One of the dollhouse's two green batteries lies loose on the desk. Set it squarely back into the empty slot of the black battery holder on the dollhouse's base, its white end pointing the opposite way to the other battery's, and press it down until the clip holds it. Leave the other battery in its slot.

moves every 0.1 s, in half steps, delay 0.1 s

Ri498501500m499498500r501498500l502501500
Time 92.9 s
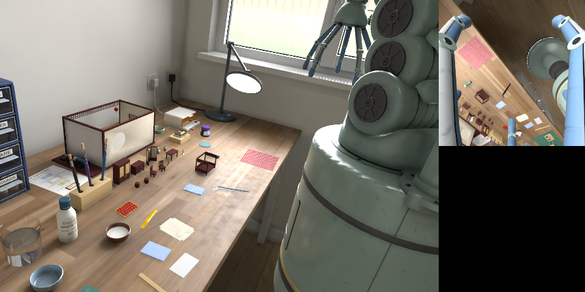C525 R595532477500600500457500410182t500400692i595469692m559581692r441581692l405469692e597438427

Ri495502501m497495501r503495501l505502501
Ri481506505m490487504r512484505l519506505
Ri481506505m490486504r512484505l519506505
Ri481506504m491488503r512483504l519506504
Ri480506503m494492501r512483503l520506503
Ri480506502m495494500r512483502l520506502
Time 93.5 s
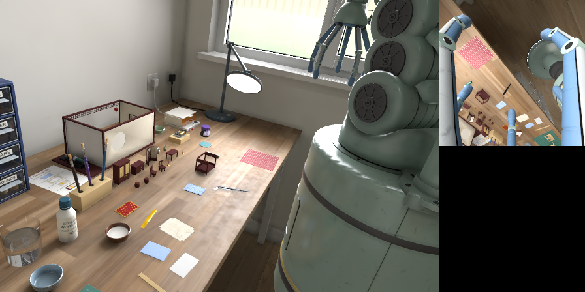C525 R595531477500600500457500410156t500400692i570477697m546564696r457559697l430477697e597438427

Ri480506501m496495500r512483501l520506501
Ri480506500m496495499r512483500l520506500
Ri482506499m496495499r512484499l518506499
Ri487504498m496495499r512484498l513504498
Ri491503498m496495499r512484497l509503498
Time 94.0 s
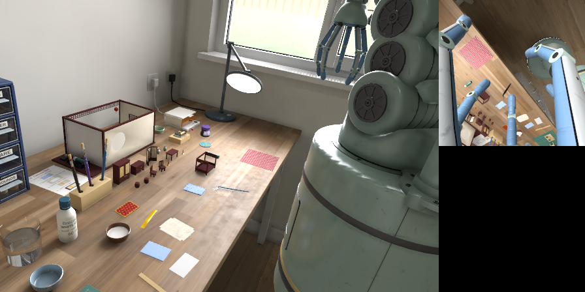C525 R595531477500600500457500410125t500400691i538488698m539554695r477532698l462488698e597438427

Ri494502497m496495498r512484495l506502497
Ri494502497m496495498r511484495l506502497
Ri495502497m494492499r511485494l505502497
Ri494502497m490486500r511485493l506502497
Rm489484498r511485492
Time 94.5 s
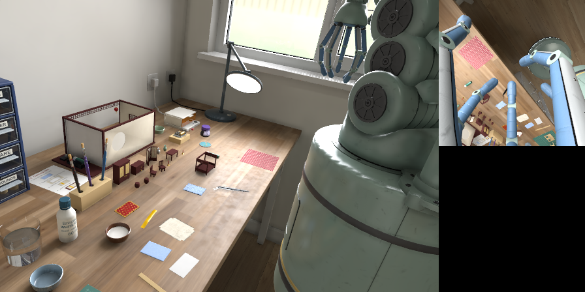C525 R595531477500600500457500410095t500400691i527491693m532544693r496506690l473491693e597438427

Rm489484497r510486491
Rm489485496r510486490
Rm489485495r510487489
Rm489485495r509487489
Rm490486494r508489489
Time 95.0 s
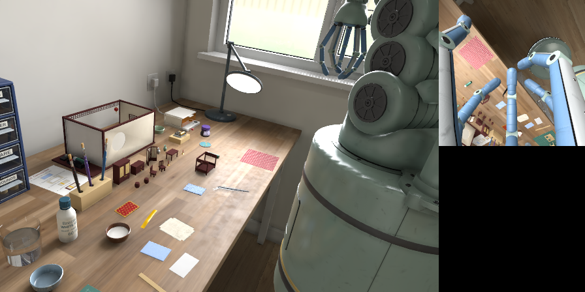C525 R595531477500600500457500410084t500400691i524492692m513518687r513482674l476492692e597438427

Rm490486493r505493491
Rm490486492r503496493
Rm490487491r502497493
Rm491487490r502497493
Rm491488490r502498494
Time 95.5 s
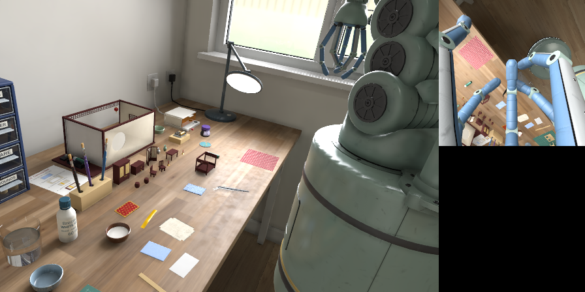C525 R595531477500600500457500410082t500400691i524492692m496495675r520472660l476492692e597438427

Rm492488489r501498494
R489502495500504500500m492489489r501498494
R470504487500512500500m492489488r501499494
R442508477502520499500m492490488r500500495
R420512467502528499500m493491488r499501495
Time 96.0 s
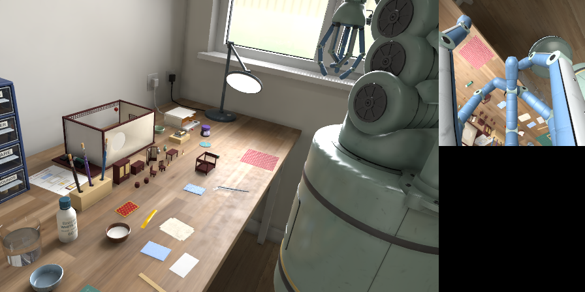C525 R591532476500600501452501412098t500400691i524492692m486481662r524467646l476492692e595436426

R405512461502534501500m495493490r499501496
R399514459502536501500m496495491r499501496
R396516456502538501500m497496492r499502496
R395514460504538501500m497496492r499502496
R396514458502538501500m498497492r499502496
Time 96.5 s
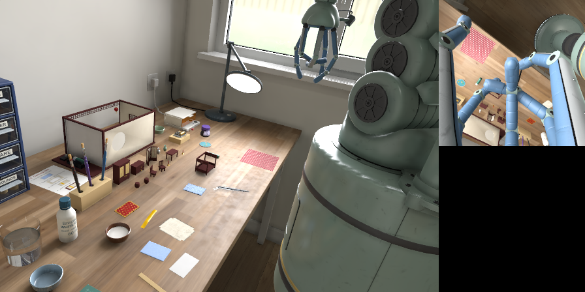C525 R566536466503600503427504431104t500400691i524492692m481474651r525465633l476492692e579432420

R397514460504538501500m498497492r499502495
R396516458502536501500m498498492r499502495
R396514458503536503500m498498492r499502495
R395514460503538503500r499501495
R397514458503538503500r499502495
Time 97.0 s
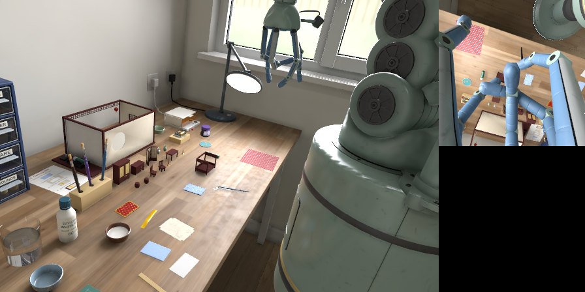C525 R539539456505600505409507459104t500400691i524492692m480472642r524467621l476492692e555431415

R397514458504536501500r499501496
R397514460504536501500
R395514460503538503500
R395516460503538503500
R397516458503536503500
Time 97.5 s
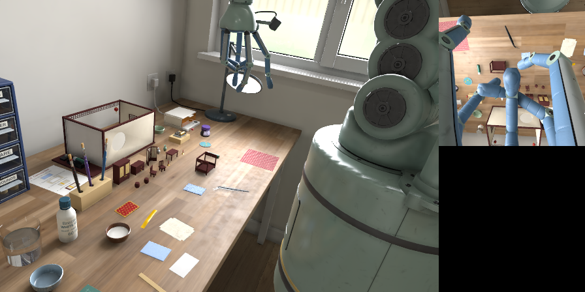C525 R512543445507600507401507492104t500400691i524492692m479472640r523468616l476492692e531434406

R397514458505536504500
R397514460505538504500
R397516460505538504500
R399514461505536504500
R403514460503534503500
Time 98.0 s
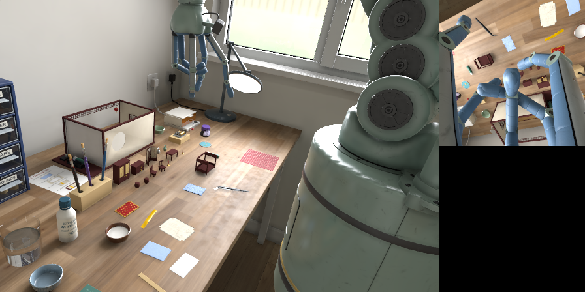C525 R488547436509599509403506523104t500400691i524492692m479472640r523468616l476492692e514441399

R416512468503530503500
R440512477501522502500
R466506488501512502500
R487500496
R500500500499502502500
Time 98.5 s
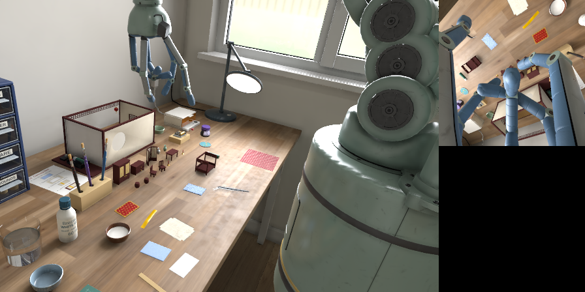C525 R469549428510599510410505544104t500400691i524492692m479472640r523468616l476492692e501449396

hold
hold
R508504517
R519510537501500498500
R530516563502500499500
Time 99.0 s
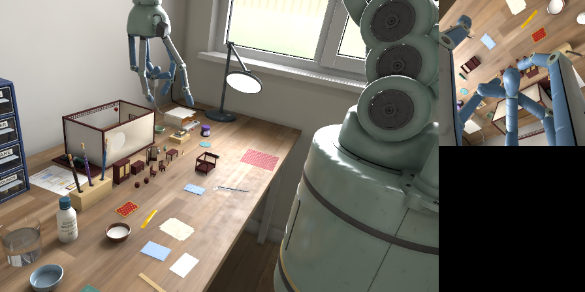C525 R470550430509599510411504545104t500400691i524492692m479472640r523468616l476492692e502449399

R538520577502500499500
R545520590502500499500
R547522592502500499500
R547522592504500499500
R547522592505500497500
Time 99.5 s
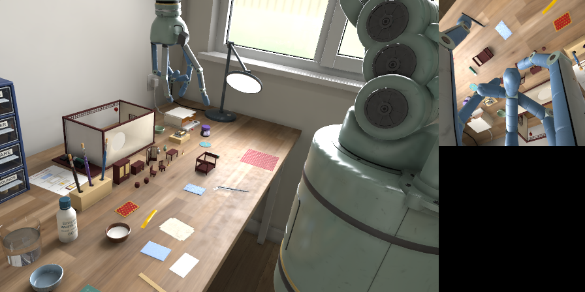C525 R481555452511599511411505545104t500400691i524492692m479472640r523468616l476492692e507453414

R547524592
R548526593503500497500
R548524593
R547522592504500499500
R547524592505500497500
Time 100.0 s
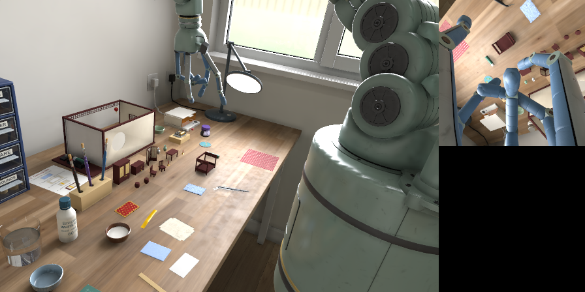C525 R494561476513598513411506545104t500400691i524492692m479472640r523468616l476492692e514461433

R547522590
R543522589504498499500
R543522583504498499500
R533516568504500499500
R523512544
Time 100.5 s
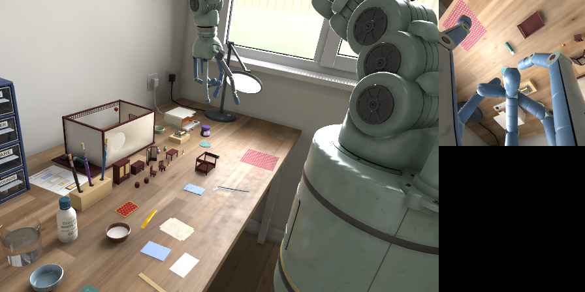C525 R506567499515598515411507545104t500400691i524492692m479472640r523468616l476492692e521471448

R510506524
hold
hold
R501500498
hold
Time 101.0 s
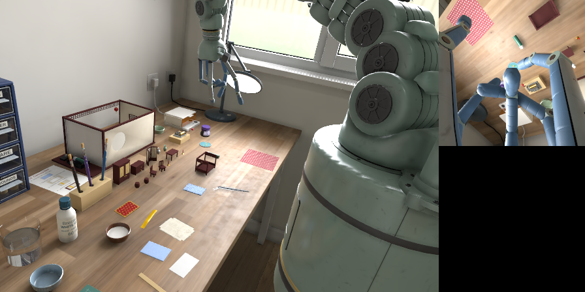C525 R508568503515598515411507545104t500400691i524492692m479472640r523468616l476492692e522473450

R500502500e506506502
R500510500e504514501
R501524498e502524501
R499534498e500534500
R500544500e500544500
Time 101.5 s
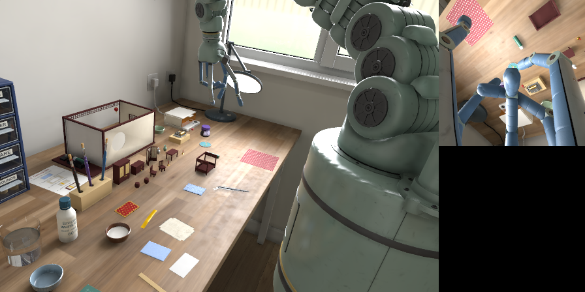C525 R508570503515598516411507545104t500400691i524492692m479472640r523468616l476492692e522475450

R500554500e499552502
R500558500e499554502
R502554501e500550500
R500550500e500548500
R498546499e500546500
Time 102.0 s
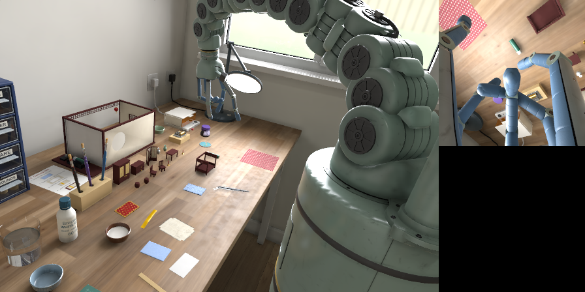C525 R508585503515598515411507545104t500400691i524492692m479472640r523468616l476492692e522491450

R500542500e500544500
R502542501e500542500
R502546501e500546500
R500548500e500548500
R498548499e500548500
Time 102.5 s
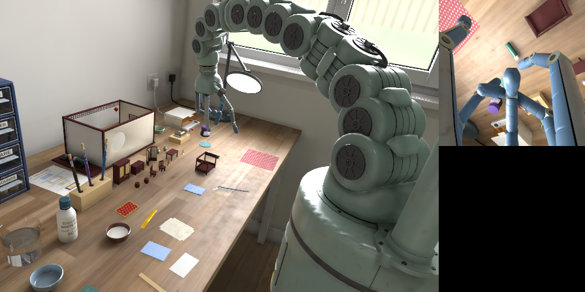C525 R508597503515598515411507545104t500400691i524492692m479472640r523468616l476492692e522503450

R498544499e500544500
R500540500e500540500
R502540501e500540500
R502544501e501544498
R500542500e501544498
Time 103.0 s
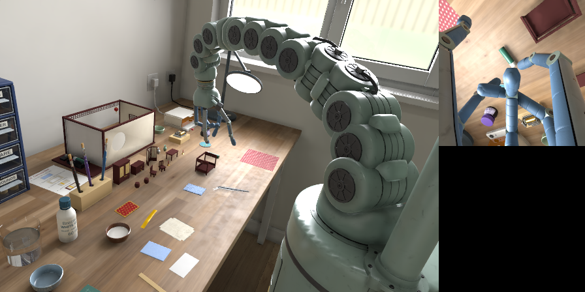C525 R508608503515598515411507545104t500400691i524492692m479472640r523468616l476492692e522514450

R499534498e501540498
R500524500e501530498
R500514500e500516500
R500504500
hold
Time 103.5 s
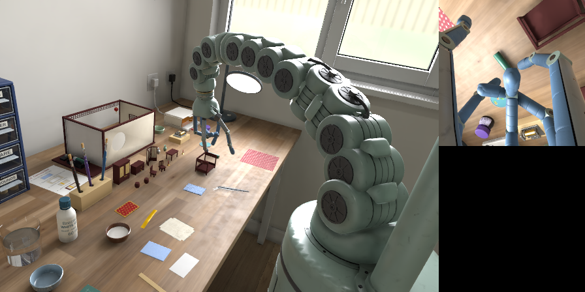C525 R508615503515598516411507545104t500400691i524492692m479472640r523468616l476492692e522520450

hold
hold
R505508512501500502500
R510516522
R510528522
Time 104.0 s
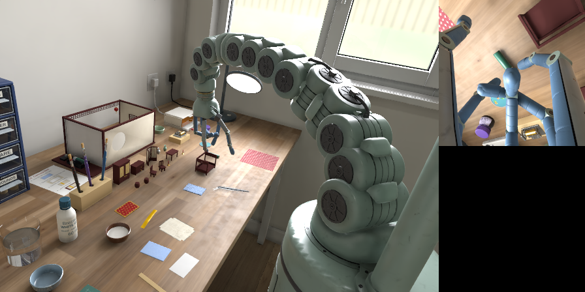C525 R509616505514598516411505545104t500400691i524492692m479472640r523468616l476492692e523521451

R504534516501500498500
R502530507499500496500
R503522503499500496500
R502512499
hold
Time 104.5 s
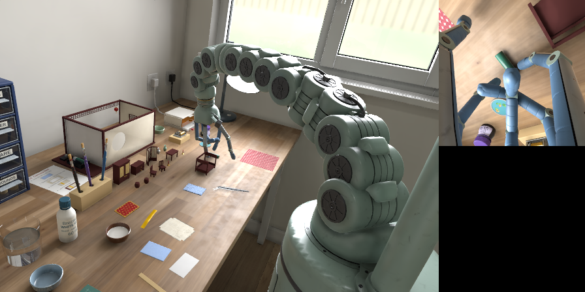C525 R510623507517597515411508545104t500400691i523492691m479472640r523468616l476492692e523528454

hold
R500502500i501500500
Ri502499500
Ri503499500
Ri502499500l510503500
Ri493502502l508503501
Rl509503500
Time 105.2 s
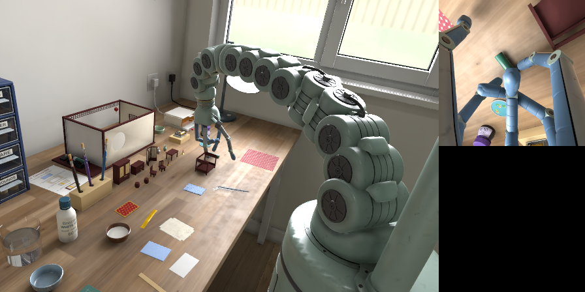C525 R510623507517597515411508545104t500400691i523493691m479472640r523468616l483494692e523528454

Rl509503499
hold
hold
hold
hold
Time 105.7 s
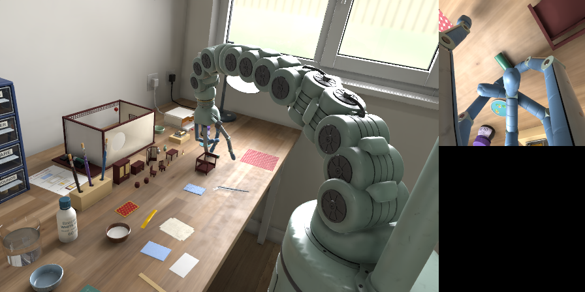C525 R510623507517597515411508545104t500400691i516495693m479472640r523468616l491497691e523528454

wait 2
Ri501500500l491497499
Ri505498500
Ri509497500l490497500
Ri512496501l494498501
Ri513496502l496499501
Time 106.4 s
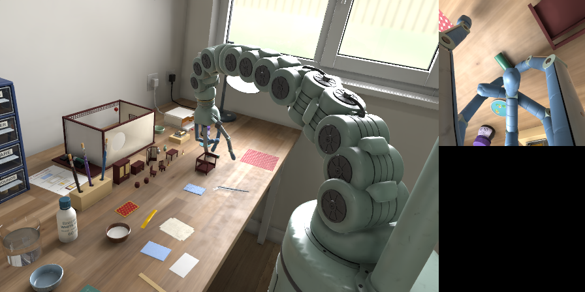C525 R510623507517597515411508545104t500400691i520493692m479472640r523468616l481494691e523528454

Ri511496503
Ri507498503
Ri501500503
Ri497501502
Ri494502502
